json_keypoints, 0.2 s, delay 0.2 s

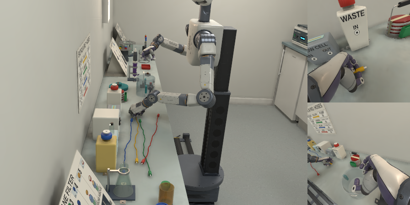R 380 -262 248, -12 70 -71, 98 17 0, 21, tips 17 22 106, 17 72 108, 6 43 74, -10 40 66, -22 39 60. L 466 182 -5, 0 -40 -91, -100 1 0, 1, tips 18 -35 105, 19 -58 106, 6 -44 70, -10 -40 62, -21 -40 56. Base. Camera 508 2150 870, -7 -93 -37, -100 6 6
{"right": {"points": [394.6, -345.3, 332.6, 359.8, -265.2, 247.8, 399.8, -258.1, 247.8], "thumb": [17.1, 22.0, 106.1], "index": [16.6, 72.0, 107.5], "middle": [6.0, 43.3, 74.5], "ring": [-10.0, 40.1, 66.1], "little": [-21.6, 39.1, 59.7]}, "left": {"points": [466.4, 230.9, 104.8, 455.5, 182.5, -5.0, 476.2, 182.2, -5.0], "thumb": [18.4, -35.1, 104.8], "index": [18.6, -57.7, 106.4], "middle": [6.1, -43.7, 70.0], "ring": [-10.0, -40.4, 62.1], "little": [-20.9, -39.6, 56.4]}, "base": [0.0, 0.0, 0.000]}

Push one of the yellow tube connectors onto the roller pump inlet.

{"right": {"points": [394.9, -345.0, 332.7, 359.9, -265.0, 247.8, 400.2, -257.8, 247.8], "thumb": [16.5, 21.6, 106.3], "index": [16.2, 72.4, 107.7], "middle": [6.0, 43.4, 74.6], "ring": [-10.1, 39.8, 66.0], "little": [-21.1, 39.0, 60.0]}, "left": {"points": [459.0, 264.0, 147.4, 453.4, 214.2, 37.9, 473.2, 217.1, 37.4], "thumb": [20.2, -52.3, 95.1], "index": [22.6, -39.9, 95.9], "middle": [6.1, -43.7, 66.0], "ring": [-9.9, -41.3, 57.7], "little": [-20.8, -39.7, 53.0]}, "base": [0.0, 0.2, 0.000]}
